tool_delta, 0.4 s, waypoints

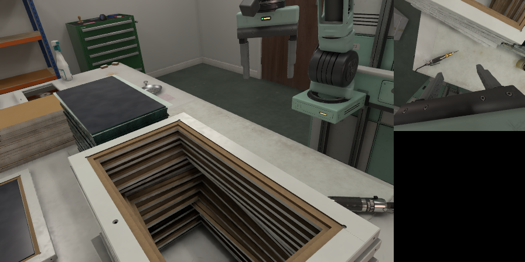R 128 198 560, 1 100 -8, -94 4 33, 78. Camera 564, -5 50 86, 99 10 0

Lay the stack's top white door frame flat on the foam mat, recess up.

R606524524505506447492
